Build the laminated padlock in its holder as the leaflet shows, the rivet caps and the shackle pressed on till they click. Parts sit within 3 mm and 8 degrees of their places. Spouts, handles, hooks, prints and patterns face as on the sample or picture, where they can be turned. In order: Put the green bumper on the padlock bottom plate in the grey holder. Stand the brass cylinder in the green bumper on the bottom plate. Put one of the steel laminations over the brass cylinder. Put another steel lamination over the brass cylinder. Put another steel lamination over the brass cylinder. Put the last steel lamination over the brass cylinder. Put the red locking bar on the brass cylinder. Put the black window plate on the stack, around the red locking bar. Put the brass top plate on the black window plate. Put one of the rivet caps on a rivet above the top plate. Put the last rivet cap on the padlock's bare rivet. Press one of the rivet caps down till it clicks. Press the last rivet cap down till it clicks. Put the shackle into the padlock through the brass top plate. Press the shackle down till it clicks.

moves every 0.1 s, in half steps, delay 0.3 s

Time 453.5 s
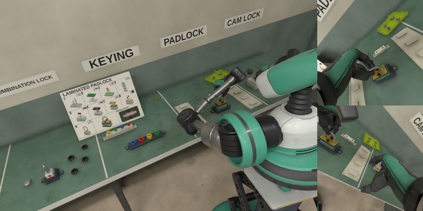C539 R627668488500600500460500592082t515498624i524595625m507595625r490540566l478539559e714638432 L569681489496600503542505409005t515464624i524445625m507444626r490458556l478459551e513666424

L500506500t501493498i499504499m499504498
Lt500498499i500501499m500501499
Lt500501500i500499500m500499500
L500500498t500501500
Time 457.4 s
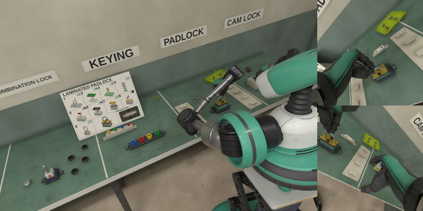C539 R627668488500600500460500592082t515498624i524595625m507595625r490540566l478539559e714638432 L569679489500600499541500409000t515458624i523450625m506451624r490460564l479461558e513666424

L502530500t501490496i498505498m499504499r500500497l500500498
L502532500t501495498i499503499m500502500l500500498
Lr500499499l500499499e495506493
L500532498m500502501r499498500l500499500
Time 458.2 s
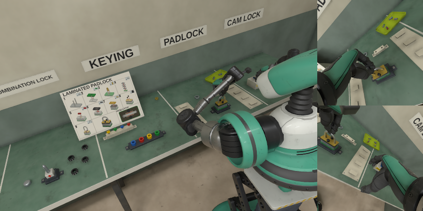C539 R627668488500600500460500592082t515498624i524595625m507595625r490540566l478539559e714637432 L569680489500600501541501409000t515459623i524451625m506452623r490459560l479459554e513666424

L502520498r500501502l501501501
L502506498t500499500i500498501m501497503
L500486498498500500500t500521504i504478504m502475507r500500502l500500502
L503462494t500542502i502454502m502451504r500500502l500500503e496474512
L504436486t500550498i500455499m500450500r500500502e490446517
L507434467i499465496r500500502e480432511
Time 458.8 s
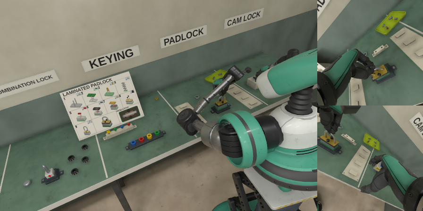C539 R627668488500600500460500592082t515498624i524595625m507595625r490540566l478539559e714637432 L569680489500600500541500409000t515459623i524451625m506452623r490459562l479460556e513666424

L508442443i498482496m498485497r500500502l500500501e471430502
L510458431500500500500e470438498
L509466435e474442496
L510472445m500499499e480444495
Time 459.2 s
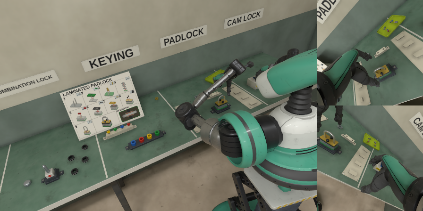C539 R627668488500600500460500592082t515498624i524595625m507595625r490540566l478539559e714637432 L570669486500600500541500409091t515507624i525402627m507399627r490459564l479460559e511656427

L508476457e487450494
L504484468e491464495
L503490480e494478497
L502494488500500500500
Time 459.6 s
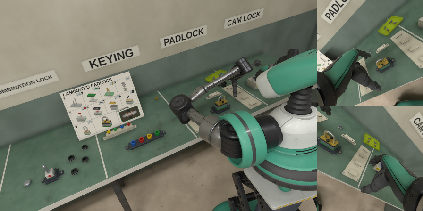C539 R627668488500600500460500592082t515498624i524595625m507595625r490540566l478539559e714638432 L572662473500600500541500409096t515512623i524396625m506394626r490459566l478461559e506644426

hold
hold
hold
hold
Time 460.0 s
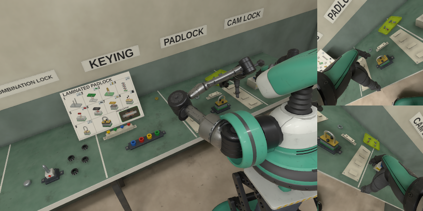C539 R627668488500600500460500592082t515498624i524595625m507595625r490540566l478539559e714638432 L572659468500600500541500409096t515512623i524396625m506393625r490459566l478460559e504638425

hold
hold
hold
hold
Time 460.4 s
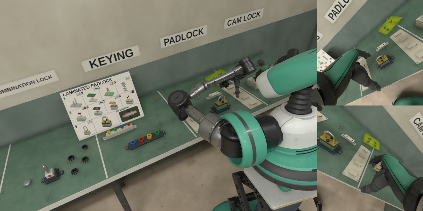C539 R627668488500600500460500592082t515498624i524595625m507595625r490540566l478539559e714637432 L572659468500600500541500409096t515512623i524396625m506393625r490459566l478460559e504638425

hold
hold
hold
hold
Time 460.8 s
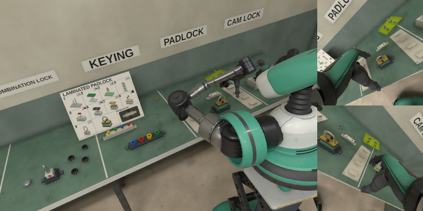C539 R627668488500600500460500592082t515498624i524595625m507595625r490540566l478539559e714638432 L572659468500600500541500409096t515512623i524396625m506393625r490459566l478460559e504638425

hold
hold
L500500500
hold
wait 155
done
